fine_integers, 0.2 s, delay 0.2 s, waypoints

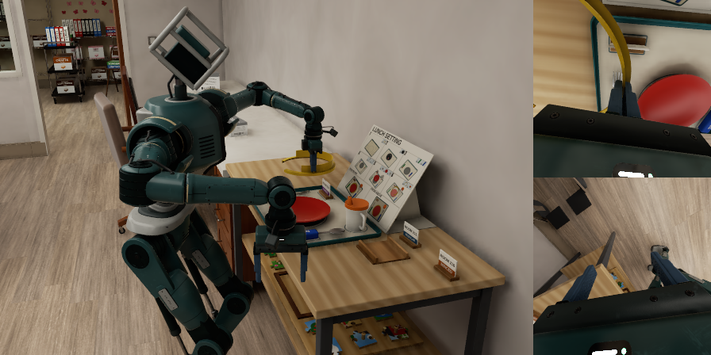R 444 -435 947, 0 0 -100, -97 -25 0, 92. L 383 389 925, 0 0 -100, 36 -93 0, 3. Base. Camera 668 -1397 1562, -24 91 -35, 97 25 -1
44402,-43472,94737,24797,-19264,-5,9159,38309,38852,92454,30891,5707,74,305,0,0,0

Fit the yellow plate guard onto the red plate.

44407,-43522,94684,24797,-19264,-16,9159,37512,32322,92369,30474,7640,85,6,-22,32,4
